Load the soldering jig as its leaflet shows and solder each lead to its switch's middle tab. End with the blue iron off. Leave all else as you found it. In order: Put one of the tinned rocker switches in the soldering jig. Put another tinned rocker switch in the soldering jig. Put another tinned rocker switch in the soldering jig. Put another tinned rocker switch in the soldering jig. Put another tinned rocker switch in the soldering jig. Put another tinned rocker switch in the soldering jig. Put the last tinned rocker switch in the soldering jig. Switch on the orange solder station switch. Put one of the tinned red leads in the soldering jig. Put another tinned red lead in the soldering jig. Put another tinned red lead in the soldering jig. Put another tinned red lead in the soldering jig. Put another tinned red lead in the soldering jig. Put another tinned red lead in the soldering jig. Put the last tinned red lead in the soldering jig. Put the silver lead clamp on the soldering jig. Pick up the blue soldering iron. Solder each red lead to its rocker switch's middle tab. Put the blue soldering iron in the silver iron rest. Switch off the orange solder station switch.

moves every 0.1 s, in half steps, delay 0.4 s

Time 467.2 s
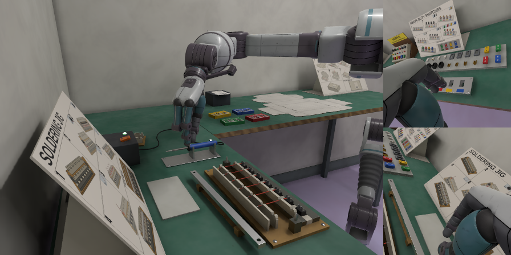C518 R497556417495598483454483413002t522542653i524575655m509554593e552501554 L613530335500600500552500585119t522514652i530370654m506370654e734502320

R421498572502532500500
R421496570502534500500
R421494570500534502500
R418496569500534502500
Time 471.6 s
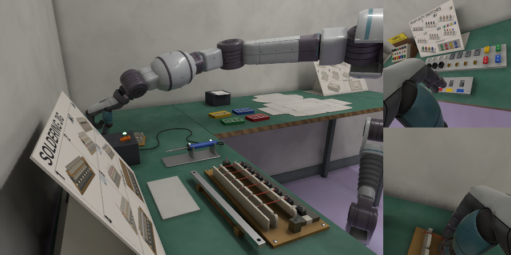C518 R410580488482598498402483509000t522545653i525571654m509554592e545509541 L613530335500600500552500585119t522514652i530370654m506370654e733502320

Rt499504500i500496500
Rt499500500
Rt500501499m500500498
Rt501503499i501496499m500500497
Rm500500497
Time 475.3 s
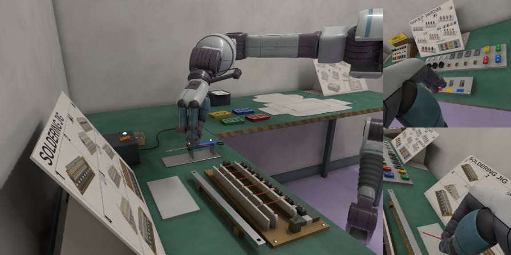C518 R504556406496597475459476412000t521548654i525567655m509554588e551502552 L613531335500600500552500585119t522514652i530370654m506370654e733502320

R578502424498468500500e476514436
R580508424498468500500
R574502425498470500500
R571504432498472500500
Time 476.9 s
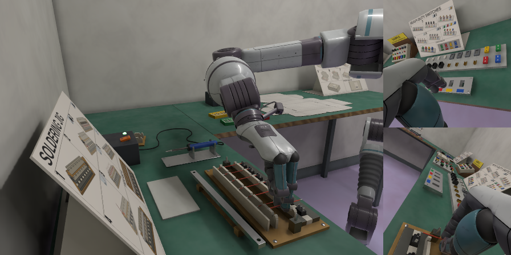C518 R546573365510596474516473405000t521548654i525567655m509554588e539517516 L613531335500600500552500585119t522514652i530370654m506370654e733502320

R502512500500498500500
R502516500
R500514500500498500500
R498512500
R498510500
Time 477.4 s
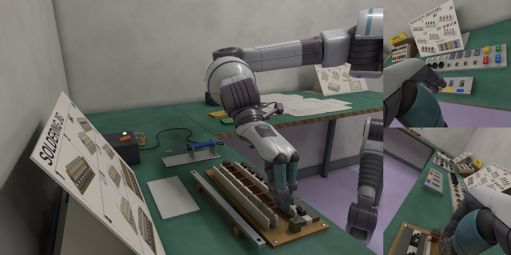C518 R546573365509596474516473405000t521548654i525567655m509554588e539517516 L613531335500600500552500585119t522514652i530370654m506370654e733502320

R498510498
R498508498
hold
hold
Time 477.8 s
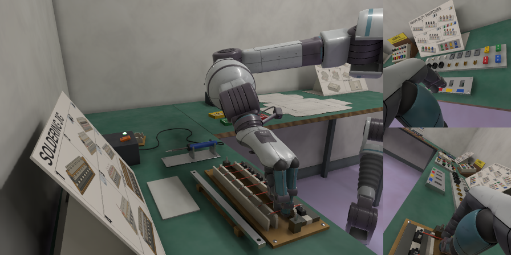C518 R546576365510596474517473405000t521548654i525567655m509554588e539519515 L613531335500600500552500585119t522514652i530370654m506370654e733502320

hold
Rt500501500i500499500
Rt501500500i500499500
R498500502t500499500i500501500
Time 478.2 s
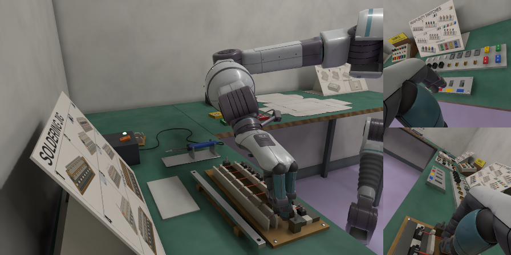C518 R546577365510596474517473405000t521548654i525567655m509554588e539519515 L613530335500600500552500585119t522514652i530370654m506370654e733502320

R499500504
Rt500498500i500501500
Ri500501500
R500490500t500497500i500502499
R498476500502502500500t500498500
R494456499509504502500
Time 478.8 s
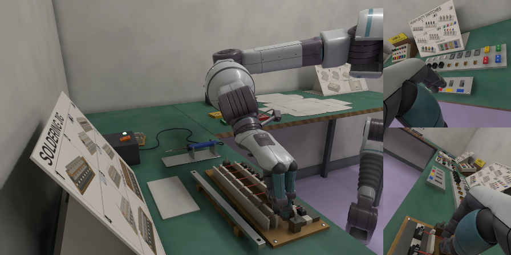C518 R545577365510596474517473405000t522548654i524569656m509554588e539519515 L613531335500600500552500585119t522514652i530370654m506370654e733502320

R487446499518504506500m500500502
R483452497527506511500m500500504
R479464498531510512500
R481476498527510511500i500499500m500500503e493476457
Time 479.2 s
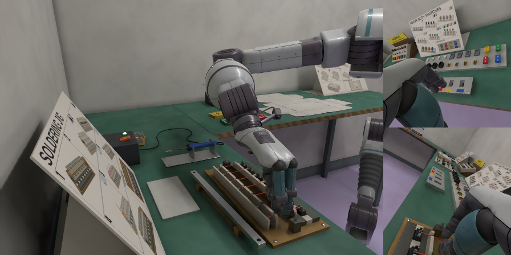C518 R545575365510596474517473405000t521545654i524571655m509554588e539518516 L613531335500600500552500585119t522514652i530370654m506370654e733502320

R485486499520506508500
hold
R498498500504502501500
hold
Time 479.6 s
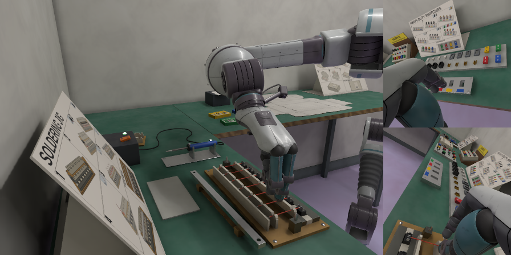C518 R542566366503600491513490401000t521545654i524572655m509554591e538514509 L613530335500600500552500585119t522514652i530370654m506370654e733502320

hold
Ri500501500
Rt500494501i500509502m500500505
Rt499477503i501528504m499502524
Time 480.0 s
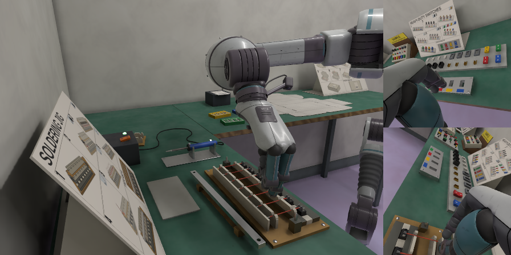C518 R540564366500600500510500400000t521545654i524571655m509554593e537511505 L613531335500600500552500585119t522514652i530370654m506370654e733502320

Rt499457501i504539502m498527550
Rt500450498i507539499m500567554
Rt501463495i507533495m501564535
Ri506520496m502547511
Rm502521500
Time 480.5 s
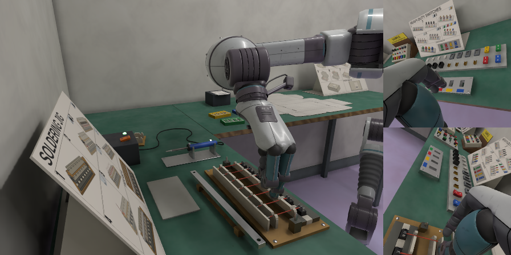C518 R540564366500600500510500400010t521538655i524582657m508553601e537511505 L613531335500600500552500585119t522514652i530370654m506370654e733502320

Rm501510499
Rt500499500
hold
R497500503500506500500t500510502i500497501m500496500
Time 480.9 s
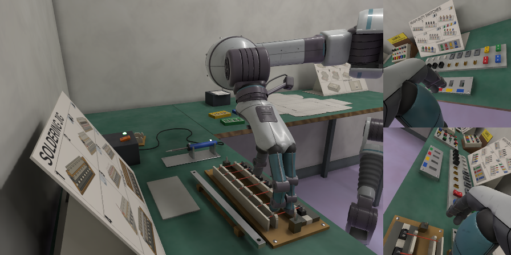C518 R540564366500600500510500400114t522489652i532627655m508620655e537511505 L613531335500600500552500585119t522514652i530370654m506370654e733502320

R489502506500516500500t500514502i500493501m500492500
R478502513500532500500t500515501i500490501m500490500
R469504517498548500500t500511500i500490500m500489500
R465504520498558500500t500509499i500491499m500489500
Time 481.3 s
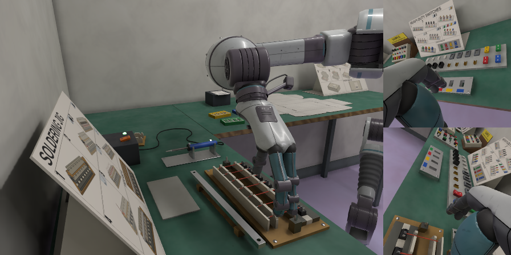C518 R540564366500600500510500400119t521486652i534630654m509630654e537511505 L613531335500600500552500585119t522514652i530370654m506370654e733502320

R462506522500560500500t500510500i500490500m500489501
R460506523500562502500t500510500i500490500m500489500e501494514
R462506522500562502500t500511500i500489500m500489500e500496502
R461504520500562502500t500510500i500489500m500489500e499498496
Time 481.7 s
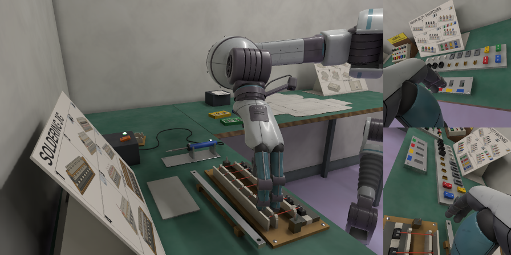C518 R535564369500600500487500401096t522503654i534619655m509619654e537511509 L613531335500600500552500585119t522514652i530370654m506370654e733502320

R461506520500562502500t500509500i500489500m500489500
R461508520500562502500t500508500i500489500m500489500
R463508520500560502500t500508500i500489500m500489500
R469510517502550502500t500507500i500495500m500495500
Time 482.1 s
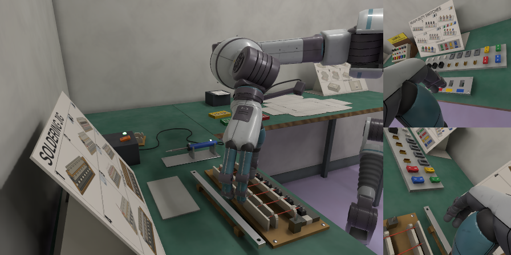C518 R527566374500600500445500417070t522515653i534606655m509605654e537510512 L613531335500600500552500585119t522514652i530370654m506370654e733502320

R480516512502532502500t500502500i500495500m500495500
R489518506502516502500t500503500i500496500m500497500
Rt500500499i500498500m500498500
Rt500502500i500498500m500499500
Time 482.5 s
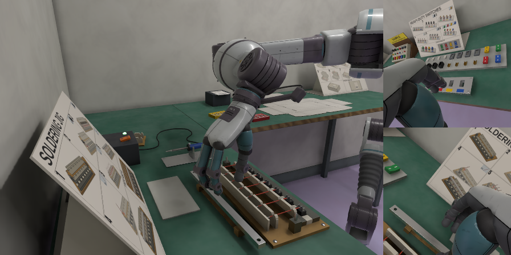C518 R519567378500600499414499449046t522525653i534592655m509591655e537512509 L613531335500600500552500585119t522514652i530370654m506370654e733502320

R502500500500500500500t500499500
Rt500502500i500498500m500499500
R500500500t500501500i500499500
R500508500
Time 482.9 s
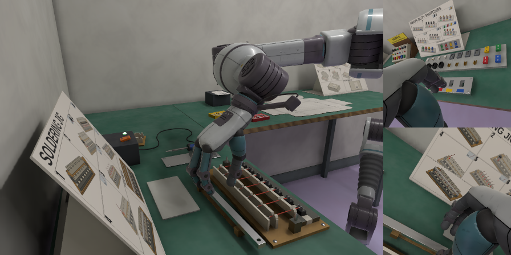C518 R516570380500600500407499464037t522529653i534587655m509586655e537513506 L613531335500600500552500585119t522514652i530370654m506370654e733502320

R500520500e500498498
R500530500
R500534498
R500536500
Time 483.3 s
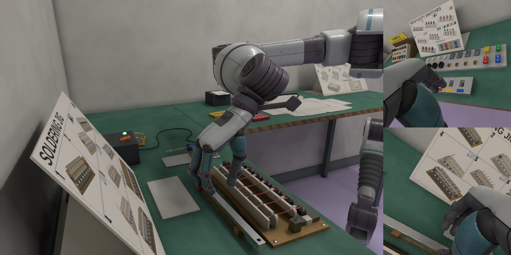C518 R516570380500600500407499464035t522530653i534585655m509586655e537513506 L613531335500600500552500585119t522514652i530370654m506370654e733502320

R500530500
R500518500
R500508500
hold
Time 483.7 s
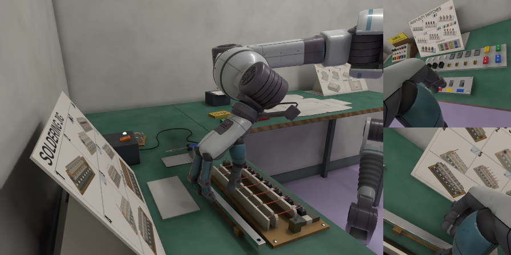C518 R516575380500600500407500464035t522530653i534585655m509585655e537514506 L613531335500600500552500585119t522514652i530370654m506370654e733502320

hold
Rt499501500i500498500m500498500
Rt499504500i500494500m500495500
Rm500495500
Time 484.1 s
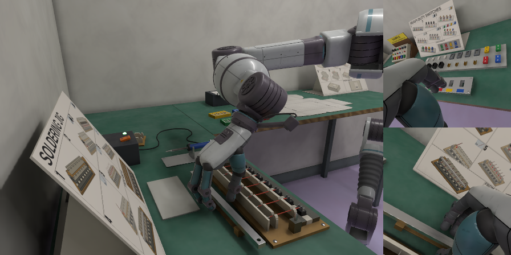C518 R516580380500600500407500464035t522530653i534585655m509585655e537515506 L613531335500600500552500585119t522514652i530370654m506370654e733502320

Rt500504500i500494500m500495500
Rt500504500i500494500m500495500
Rt500504500i500494500m500495500
Rt500504500i500494500m500495500
Rt500504500i500494500m500495500
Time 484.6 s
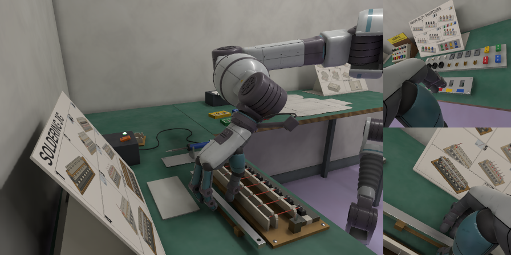C518 R516580380500600500407499464026t521534653i534580655m509581655e537515506 L613531335500600500552500585119t522514652i530370654m506370654e733502320

Rt500504500i500494500m500495500
Rt500499500i500499499m500495500
Rt501505499i499496499m500498499
Rt502515496i498493497m500495497
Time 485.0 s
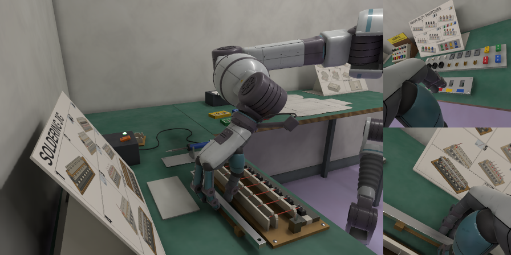C518 R516580380500600500407499464015t521538653i534573655m509575655e537515506 L613531335500600500552500585119t522514652i530370654m506370654e733502320

Rt502524492i498489496m499492495
Rt502525492i498489496m499491495
R500498500i498487495m499490495
R500486500m499489495
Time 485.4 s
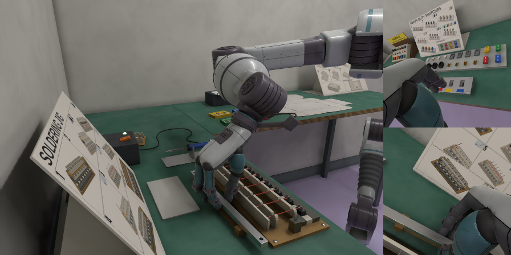C518 R516580380500600500407499464013t521538653i534570655m509572655e537515506 L613531335500600500552500585119t522514652i530370654m506370654e733502320

R502468502
R514452507500502500500t503524492
R532444516
R557454529500504500500e500480520
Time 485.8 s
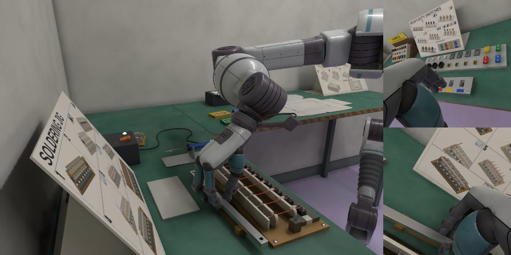C518 R516580380500600500407500464010t521540653i534570655m509572654e537515506 L613531335500600500552500585119t522514652i530370654m506370654e733502320

R576470539500506500500
R581486542502506500500
R571494538502504500500
R550506524
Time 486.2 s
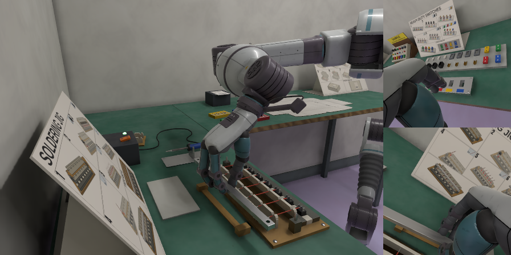C518 R521570382499600499406499465010t521540653i534570655m509572654e537513508 L613531335500600500552500585119t522514652i530370654m506370654e733502320

R527514513502502498500
R509512504
hold
R500500500
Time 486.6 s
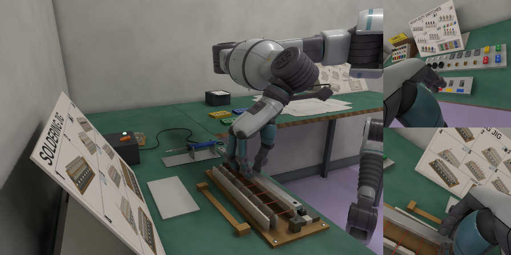C518 R536567391499600499405498468010t521540653i534570655m509572654e538511513 L613531335500600500552500585119t522514652i530370654m506370654e733502320

hold
hold
R500504500500502498500
R500510500498506498500
